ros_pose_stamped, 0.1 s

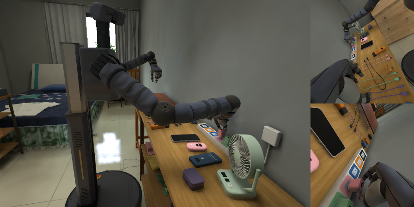R 662 -289 86, 41 1 -91, -1 100 1, 12, tips 14 32 123, 14 74 125, 7 45 63, -10 43 56, -22 41 51. L 400 271 272, 0 0 -100, -29 96 0, 28, tips 16 -17 124, 15 -76 126, 6 -43 74, -10 -41 65, -22 -39 59. Base. Camera 139 -950 442, 21 94 -28, 98 -21 3
right_pose: {position: {x: 0.6618, y: -0.2892, z: 0.0855}, orientation: {x: -0.003, y: 0.978, z: 0.005, w: 0.209}}
right_gripper: {position: 0.0124}
right_thumb: {thumb_x: 0.0138, thumb_y: 0.0322, thumb_z: 0.1225}
right_index: {index_x: 0.0140, index_y: 0.0740, index_z: 0.1245}
right_middle: {middle_x: 0.0069, middle_y: 0.0450, middle_z: 0.0629}
right_ring: {ring_x: -0.0097, ring_y: 0.0432, ring_z: 0.0556}
right_little: {little_x: -0.0219, little_y: 0.0414, little_z: 0.0513}
left_pose: {position: {x: 0.4002, y: 0.2706, z: 0.2723}, orientation: {x: 0.147, y: -0.989, z: 0.001, w: 0.000}}
left_gripper: {position: 0.0276}
left_thumb: {thumb_x: 0.0155, thumb_y: -0.0174, thumb_z: 0.1242}
left_index: {index_x: 0.0149, index_y: -0.0765, index_z: 0.1256}
left_middle: {middle_x: 0.0064, middle_y: -0.0435, middle_z: 0.0742}
left_ring: {ring_x: -0.0100, ring_y: -0.0407, ring_z: 0.0654}
left_little: {little_x: -0.0216, little_y: -0.0394, little_z: 0.0592}
base: {forward: 0.0000, left: 0.0000, turn_left: 0.000}

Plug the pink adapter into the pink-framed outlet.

right_pose: {position: {x: 0.6620, y: -0.2892, z: 0.0849}, orientation: {x: -0.002, y: 0.978, z: 0.003, w: 0.209}}
right_gripper: {position: 0.0000}
right_thumb: {thumb_x: 0.0194, thumb_y: 0.0704, thumb_z: 0.1018}
right_index: {index_x: 0.0269, index_y: 0.0145, index_z: 0.0891}
right_middle: {middle_x: 0.0069, middle_y: 0.0451, middle_z: 0.0629}
right_ring: {ring_x: -0.0098, ring_y: 0.0426, ring_z: 0.0558}
right_little: {little_x: -0.0215, little_y: 0.0414, little_z: 0.0513}
left_pose: {position: {x: 0.4002, y: 0.2705, z: 0.2724}, orientation: {x: 0.147, y: -0.989, z: 0.001, w: 0.000}}
left_gripper: {position: 0.0282}
left_thumb: {thumb_x: 0.0155, thumb_y: -0.0173, thumb_z: 0.1242}
left_index: {index_x: 0.0158, index_y: -0.0759, index_z: 0.1255}
left_middle: {middle_x: 0.0062, middle_y: -0.0437, middle_z: 0.0741}
left_ring: {ring_x: -0.0100, ring_y: -0.0407, ring_z: 0.0652}
left_little: {little_x: -0.0213, little_y: -0.0394, little_z: 0.0588}
base: {forward: -0.0001, left: 0.0000, turn_left: 0.000}
